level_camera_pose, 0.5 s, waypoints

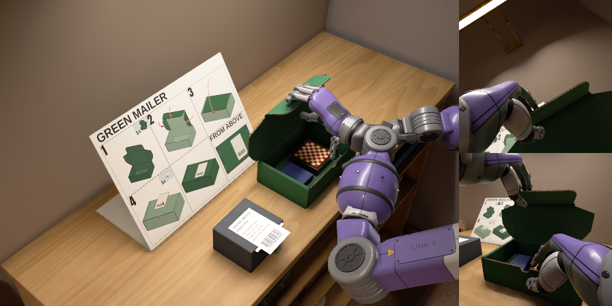R 280 969 1030, -55 78 -29, -73 -29 62, 21, tips 15 29 124, 21 66 125, 5 65 125, -12 65 122. L 168 810 1044, -58 56 60, 43 83 -36, 31, tips 15 -25 124, 21 -72 124, 5 -70 125, -13 -69 122. Base. Camera 1035, 0 68 74, 100 0 0
R570742508445578471427471562021t500500500i500500500m500500500r500500500 L542703511442556560543583464031t500500500i500500500m500500500r500500500 B500500500

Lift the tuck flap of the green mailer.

R575726524449579467428481567028t500496500i500502500m499504500r500504500 L537700497469578555574556463028i499503501m500502500
